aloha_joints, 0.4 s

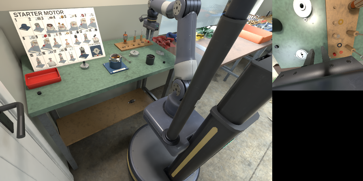R joints 13 36 58 0 86 -114, 569 -116 938, -1 1 -100, 98 19 -1, 25. Torso joints 353. Base. Camera -227 519 1353, 59 -43 -69, -51 -85 9
[0.228, 0.633, 1.018, 0.008, 1.499, -1.992, 0.23, 0.353, 0.000, 0.000, 0.000]

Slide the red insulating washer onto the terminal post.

[0.283, 0.923, 0.549, 0.006, 1.672, -1.864, 0.23, 0.352, 0.000, 0.000, 0.000]
